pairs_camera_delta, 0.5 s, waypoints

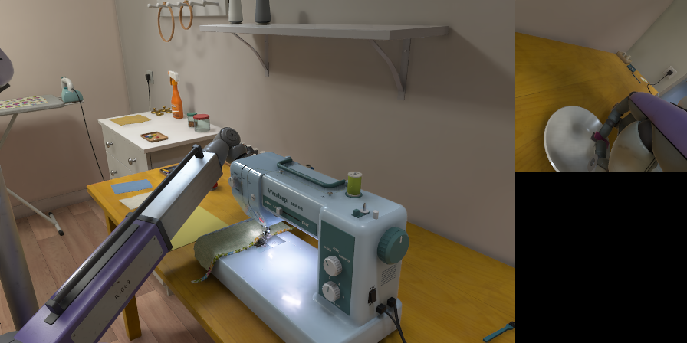R 35 104 1199, 14 95 29, 82 6 -57, 0, tips 17 37 104, 20 56 103, 7 32 73, -8 29 67, -16 31 59. Camera 579, -2 -93 -37

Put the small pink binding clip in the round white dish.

position x=+24 y=+29 z=+25 rotation rx=-1.1 ry=+0.6 rz=-1.5 thumb thumb_x=+1 thumb_y=+2 thumb_z=-2 index index_x=+1 index_y=-4 index_z=-2 middle middle_x=+0 middle_y=+0 middle_z=+0 ring ring_x=+0 ring_y=+0 ring_z=-2 little little_x=+1 little_y=+0 little_z=+1
